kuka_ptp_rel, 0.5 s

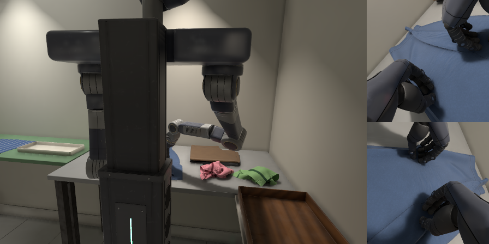R joints 15 43 -82 80 35 -59 14, 443 64 802, -9 -10 -99, 64 76 -13, 11, tips 15 34 124, 21 60 125, 4 60 125, -12 61 122, -28 63 110. L joints 19 -2 -8 99 18 -63 -29, 454 212 798, 3 -1 -100, -96 26 -3, 6, tips 16 -37 124, 21 -57 125, 4 -57 125, -13 -53 122, -27 -55 109. Torso joints 622. Base. Camera -594 -186 1259, 97 14 -21, 15 -99 2

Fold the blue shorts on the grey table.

R: PTP_REL {A1 5.68, A2 -1.20, A3 -1.55, A4 2.68, A5 0.52, A6 -0.46, A7 -3.23}
R: GRIP(12.9)
R: SET_middle({middle_x 0.0, middle_y 1.0, middle_z 0.9})
R: SET_ring({ring_x 0.1, ring_y 1.0, ring_z 0.6})
L: PTP_REL {A1 -0.03, A2 0.03, A3 -0.03, A4 -0.10, A5 -0.02, A6 0.08, A7 0.03}
L: GRIP(8.6)
